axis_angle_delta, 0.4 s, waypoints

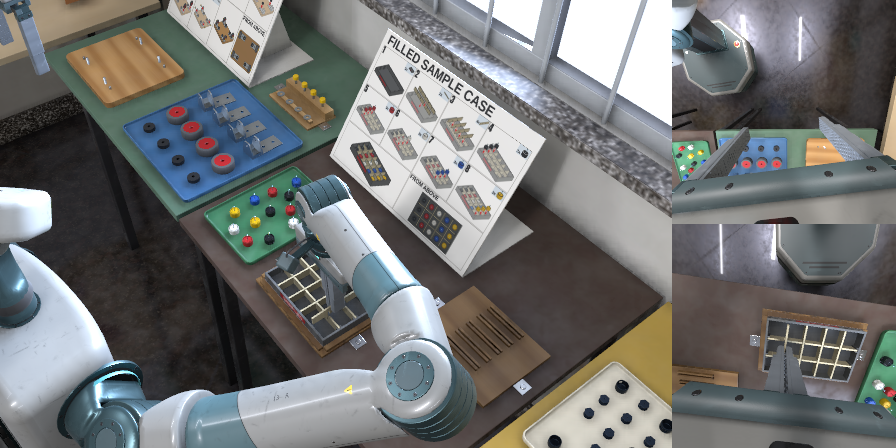R 478 -222 52, 7 -1 -100, 14 99 0, 2. L 352 504 276, 0 0 -100, 0 100 0, 128. Base. Camera -54 -776 1093, 47 49 -74, 71 -70 -1

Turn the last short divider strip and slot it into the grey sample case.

right position: -0.1 0.1 -0.8; rotation: 0.24 0.97 -0.02 3.0; gripper: 0.0
left position: 0.0 0.0 0.0; rotation: 0.56 -0.83 -0.01 0.1
base: 0.0 0.0 0.0
